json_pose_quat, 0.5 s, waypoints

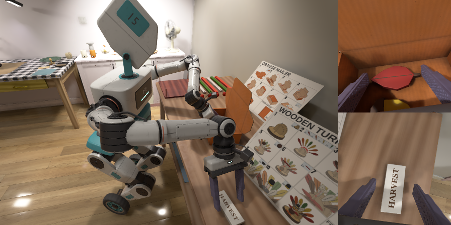R 588 -375 41, 24 -35 -91, -82 -57 0, 79. L 571 68 22, 68 21 -70, 30 -95 0, 112. Base. Camera 475 -700 585, -22 80 -56, 96 27 0
{"right": {"position": [0.588, -0.375, 0.041], "rotation": [0.100, 0.864, -0.454, 0.193], "gripper": 0.079}, "left": {"position": [0.571, 0.068, 0.022], "rotation": [0.057, -0.912, -0.140, -0.381], "gripper": 0.112}, "base": [0.000, 0.000, 0.000]}

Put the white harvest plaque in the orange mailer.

{"right": {"position": [0.590, -0.376, 0.018], "rotation": [0.099, 0.864, -0.453, 0.194]}, "left": {"position": [0.570, 0.069, 0.047], "gripper": 0.111}}
